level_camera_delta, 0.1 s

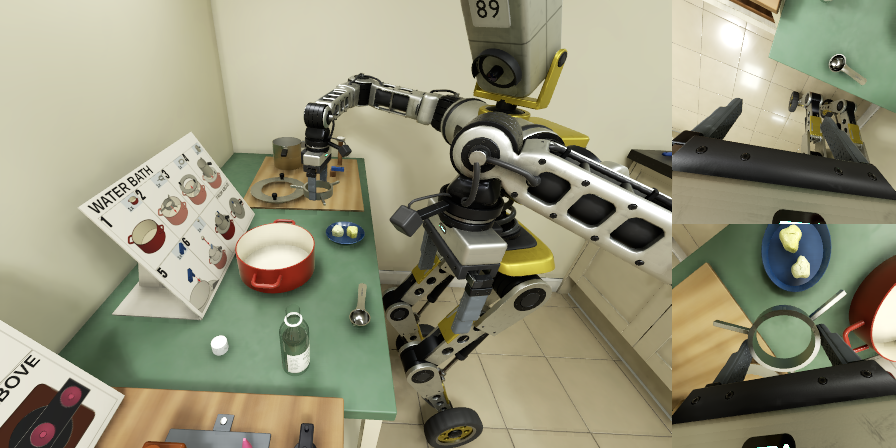R -38 409 812, 1 100 0, -27 1 -96, 87. L 161 310 312, 0 100 0, -13 0 99, 110. Base. Camera 530, 2 55 84, 100 -3 0

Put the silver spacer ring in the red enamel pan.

R479498450499507500492 L500499500500500500500 B500500500
